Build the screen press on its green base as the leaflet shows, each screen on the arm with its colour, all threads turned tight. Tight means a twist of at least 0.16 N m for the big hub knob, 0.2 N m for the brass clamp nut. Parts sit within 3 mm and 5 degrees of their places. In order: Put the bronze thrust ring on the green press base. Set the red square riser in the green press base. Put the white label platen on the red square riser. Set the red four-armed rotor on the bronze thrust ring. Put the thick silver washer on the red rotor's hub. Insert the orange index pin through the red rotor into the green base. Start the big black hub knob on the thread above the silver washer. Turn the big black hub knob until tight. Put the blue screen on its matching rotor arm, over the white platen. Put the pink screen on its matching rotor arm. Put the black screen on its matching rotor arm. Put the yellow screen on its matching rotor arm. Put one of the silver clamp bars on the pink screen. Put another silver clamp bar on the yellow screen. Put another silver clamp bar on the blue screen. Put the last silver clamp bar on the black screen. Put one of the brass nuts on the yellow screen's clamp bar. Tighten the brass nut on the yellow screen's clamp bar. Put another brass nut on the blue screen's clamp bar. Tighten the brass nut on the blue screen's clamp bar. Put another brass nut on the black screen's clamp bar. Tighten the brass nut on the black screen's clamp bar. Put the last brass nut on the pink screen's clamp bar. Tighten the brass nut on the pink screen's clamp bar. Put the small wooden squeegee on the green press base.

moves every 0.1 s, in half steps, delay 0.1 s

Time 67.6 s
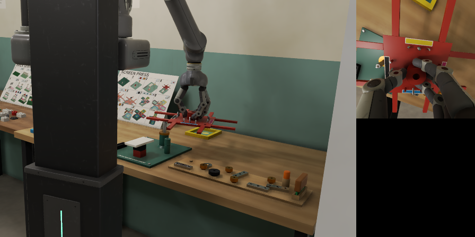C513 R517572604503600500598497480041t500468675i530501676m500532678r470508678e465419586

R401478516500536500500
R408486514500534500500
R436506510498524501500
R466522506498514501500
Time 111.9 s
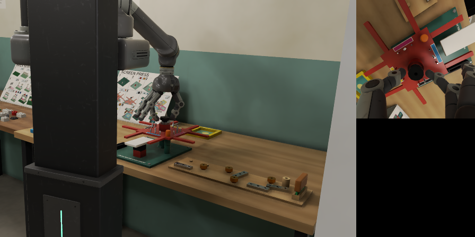C513 R491578607500600500412500453049t500463676i530616664m500535678r470616665e418445594

R501498498500402500500i500506495r500506495
R502500499500400500500i500504497
R502500499500398500500i500502498r500502498
R499500498500400500500
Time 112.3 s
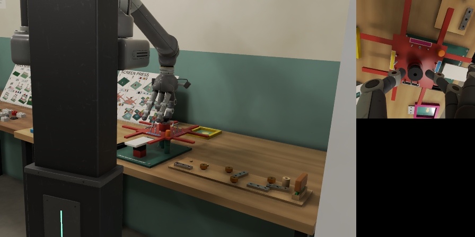C513 R491578607500600500469500405049t500463676i530625657m500535678r470624657e424437593

R499500498500400500500i500501499
R502498499498398501500i500503497r500504496
R502498501498398501500i500505496e540476495
R501500502500396500500r500505496
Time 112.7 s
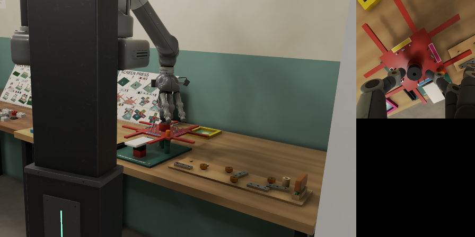C513 R492578607501600500546499411049t500463676i530622660m500535678r470621660e433431592

R500500500500394500500i500503497
R502498499500392500500i500500499r500502498
R502500499501390502500e550474487
R500500500501390502500
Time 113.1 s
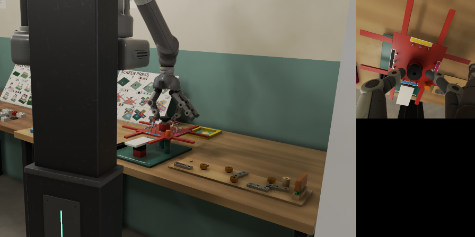C513 R492578607501600500597499474049t500463676i530624657m500535678r470625657e443424590

R501500502500390500500i500501500
R501498502500390500500i500500501
R500500500498390501500i500500501
R498500501500390500500
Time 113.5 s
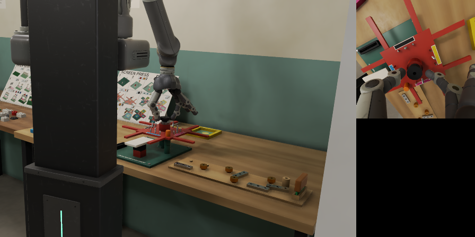C513 R492578607500600500582500557049t500463676i530625656m500535678r470625657e455419587

R498500501500390500500
R500498500500390500500i500501499
R500500500500390500500
R498500499498390501500i500502498
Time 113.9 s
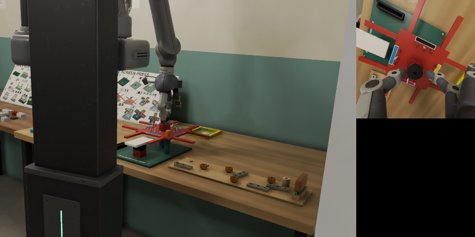C513 R492578608500600501510499599049t500463676i530623658m500535678r470625657e466416583

R498500499498390501500
R500500500500392500500
R502500499501392502500e532498489
R499500498500390500500
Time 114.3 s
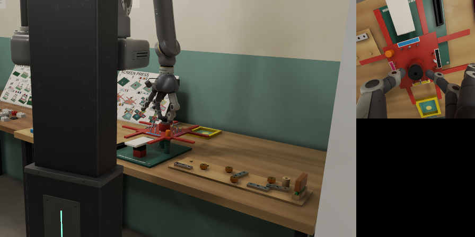C513 R491578607500600500431500573049t500463676i530623659m500535678r470625657e474415580

R499500498500390500500i500503497
R499500498500390500500t500503500i500502498m500497500
R502500499500390500500t500505500m500495500
R499500498500390500500t500505500m500495500
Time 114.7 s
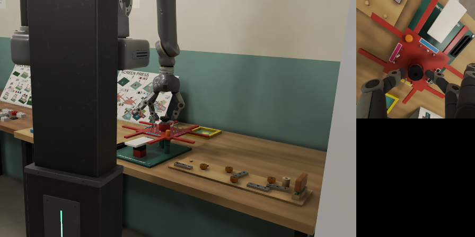C513 R491578607500600500400500494047t500464676i530622659m500534678r470625657e481415577

R499500498500392500500t500505500m500495500
R499500498500394500500t500505500m500495500
R502500499500428500500t500501500m500498500
Rt500506498i500501499m500491497r500497502
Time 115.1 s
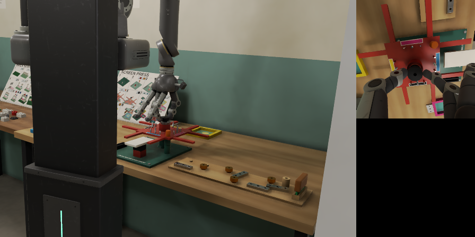C513 R491578607500600500435500424036t500469676i530622660m500528678r470625657e488415574

R498500501500498500500t500512497i500498502m500482494r500493506
Rt500516495i500494505m500475491r500493506
R498498501500504500500i500492506r500492506
R498498501500540500500t500517495i500492506m500476491r500492506
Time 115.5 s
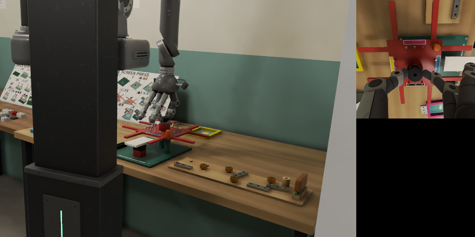C513 R491578607500600500439500421033t500470676i530617663m500526678r470618662e489416574

R499498502500584500500i500494504r500492506
R499498502500606500500i500498501r500492505e467496516
R499498502500612500500r500492505
R499498504500612500500i500502498r500492505
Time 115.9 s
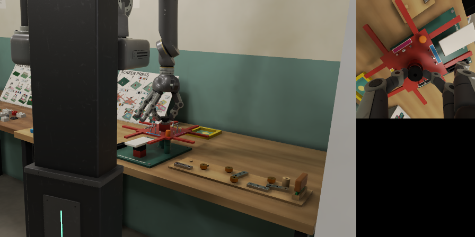C513 R491578607500600500404500473033t500471676i530605672m500526678r470608670e485415576

R501498504500612500500r500492505
R502498506502612499500
R504498505502610499500
R506498505500610500500e463502515
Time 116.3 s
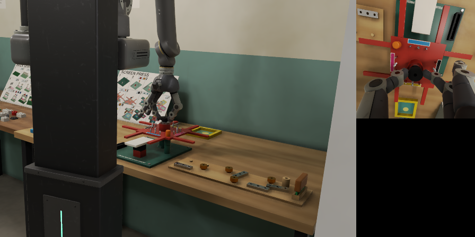C513 R491578607500600500417500556033t500471676i530602674m500527678r470600675e478415579

R506498505500612500500
R507498504499612498500
R507498502499612498500
R509500502500612500500
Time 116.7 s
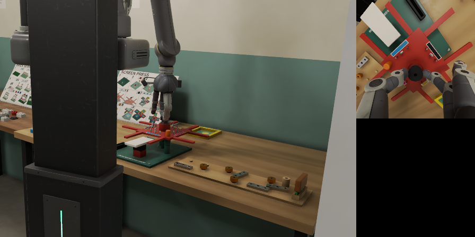C513 R490578607500600500488500599033t500471676i530602674m500527678r470599675e470416582

R508500500500610500500
R510498497499610498500
R510498497499612498500
R509500495499612498500e445518518
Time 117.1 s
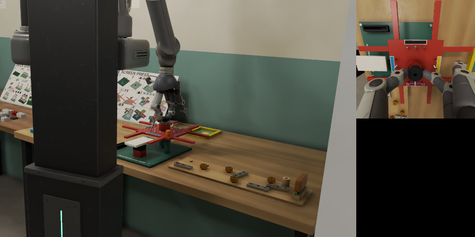C513 R491578608500600500568500574033t500471676i530602674m500527678r470599675e461418585

R508500493500612500500e443522519
R507498494500612500500
R506500492499612498500
R504500493499612498500
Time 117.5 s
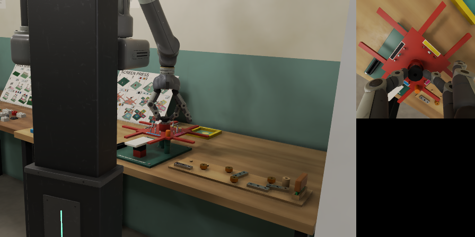C513 R491578608500600500600500496033t500471676i530602674m500526678r470599675e449422589

R504498491498610501500
R502500491498610501500
R500500492499608498500t500515495i500506496m500477492
R498498494499604498500
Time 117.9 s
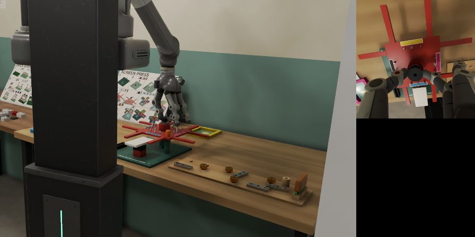C513 R492578608500600500563500422033t500470676i530602674m500526678r470599675e438428592

R498500494498602501500
R498500494498602501500e456534506
R497500497500602500500m500478492
R495500497500600500500
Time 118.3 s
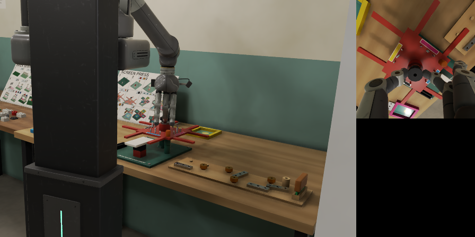C513 R492578607500600500488500401033t500471676i530603674m500527678r470599675e428435593

R496500499500600500500t500514495
R498500501500602500500t500510497i500504498m500485495
R496498501500602500500t500503499i500501499m500495499
R499498502500596500500t500499500i500499500m500501500e469532501
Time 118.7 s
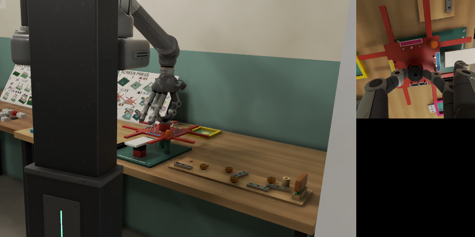C513 R491578607500600500421500438033t500471676i530604673m500527678r470599675e421441594

R499500502500562500500t500498500m500502500
Rt500496500i500500501m500502500
Rt500495500i500502499m500504500r500502499
Rt500494500i500512492m500505500r500513492
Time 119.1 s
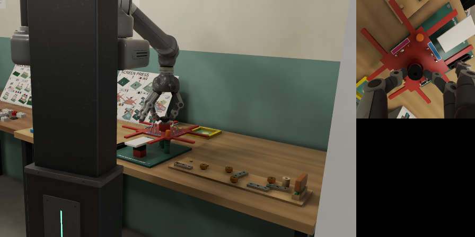C513 R491578607500600500404500471039t500467676i530603673m500530678r470599675e416446594

Rt500496500i500515489r500519488
Rt500498500i500514490m500503500r500518487
R502500499500480500500i500511491r500511491
R501500498500440500500i500508494r500505496
